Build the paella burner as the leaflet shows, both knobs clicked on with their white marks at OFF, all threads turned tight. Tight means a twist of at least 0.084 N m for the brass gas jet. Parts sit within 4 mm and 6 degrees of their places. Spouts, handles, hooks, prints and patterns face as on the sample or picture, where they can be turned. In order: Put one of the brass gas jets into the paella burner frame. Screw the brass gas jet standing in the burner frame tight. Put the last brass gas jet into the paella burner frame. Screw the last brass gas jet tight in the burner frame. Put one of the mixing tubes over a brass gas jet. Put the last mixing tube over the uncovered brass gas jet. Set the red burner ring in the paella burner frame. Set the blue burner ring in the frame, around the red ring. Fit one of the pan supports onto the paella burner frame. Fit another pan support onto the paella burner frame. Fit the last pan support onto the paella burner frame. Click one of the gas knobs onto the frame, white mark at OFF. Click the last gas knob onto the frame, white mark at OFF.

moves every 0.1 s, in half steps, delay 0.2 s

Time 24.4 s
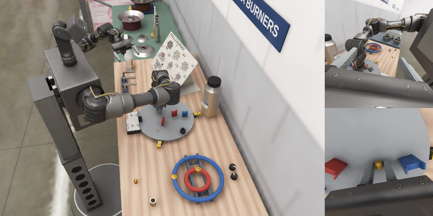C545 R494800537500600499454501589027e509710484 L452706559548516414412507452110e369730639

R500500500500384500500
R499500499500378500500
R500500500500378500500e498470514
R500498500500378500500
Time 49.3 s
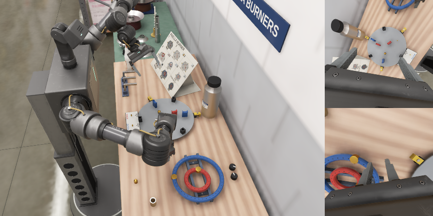C545 R501784436500600500444500583033e490686383 L482702524547587485416539462110e452635593

B446500500
B451500500
B462500500
B477500501
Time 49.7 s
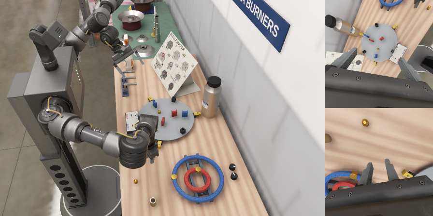C545 R478783433501600500444500583033e470686380 L458701521548586485417540462110e431635590

hold
hold
hold
hold
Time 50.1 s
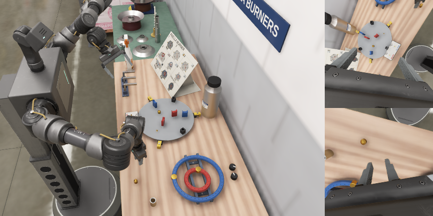C545 R467783432501600500444500583033e459686378 L447701520548586485417540461110e419635589

hold
hold
hold
hold
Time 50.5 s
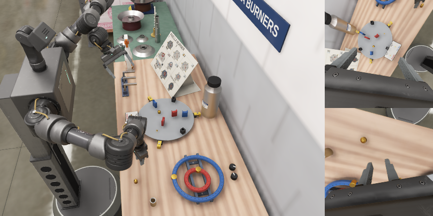C545 R468783432500600500444500583033e459686379 L448702520548587485417540462110e420635589

hold
hold
hold
R499500499500494500511
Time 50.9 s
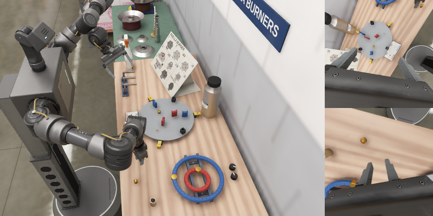C545 R468783432500600500444500583033e459686378 L448702520548587485417540462110e420635589

R497502497500488500500
R498504496500478500500
R498504493500470500500
R497504492500462500500
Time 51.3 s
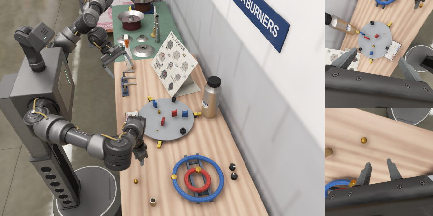C545 R468783431500600500441500581044e459687378 L448702520548586485417540462110e420635589

R496506490500458500500
R496506490500458500500
R497506492500458500500
R497506492500458500500
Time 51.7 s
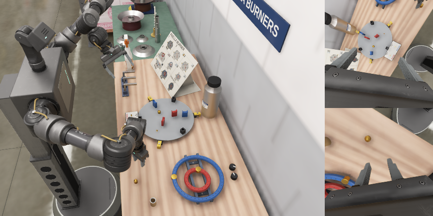C545 R467784430500600500424500564044e458687377 L448702519548587485417540462110e420635589

R497506492500456500500e497498494
R496506490500458500500e497496494
R497506492500458500500e499496499
R496506493500458500500
